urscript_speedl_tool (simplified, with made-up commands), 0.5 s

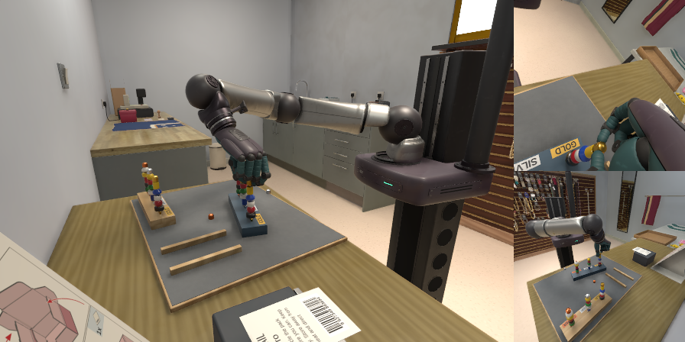R -20 216 579, 0 100 0, 80 0 -59, 3, tips 18 33 106, 18 58 108, 6 44 64, -10 42 57, -22 41 52. Base. Camera 334, -1 30 96, 100 2 0

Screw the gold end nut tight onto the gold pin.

speedl(in_tool([0.000, 0.002, 0.003, 0.00, 0.00, 0.38]), a=5)
rq_move(255)
set_thumb([0.000, 0.000, 0.000])
set_index([0.000, 0.000, 0.000])
set_middle([0.000, 0.000, 0.000])
set_ring([0.000, 0.000, 0.000])
set_little([0.000, 0.000, 0.000])
set_base([0.000, 0.000, 0.000])
